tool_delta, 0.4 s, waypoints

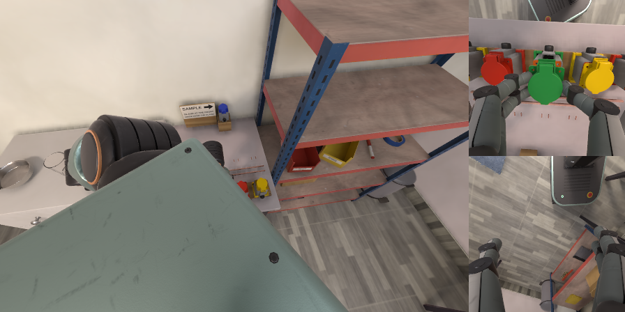R 262 696 -187, 1 100 0, -63 0 78, 126, tips 0 -75 146, 12 74 147, -12 74 147. L -58 671 282, 4 100 0, -99 4 -15, 36, tips 0 26 145, 12 -28 147, -12 -27 147. Base. Head 51 57. Camera 795, 0 84 54, 100 0 0

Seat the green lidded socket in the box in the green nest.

R500500500500500500500 L499501508500500500485t500491498i500510497m500510498 B500500500 E500500
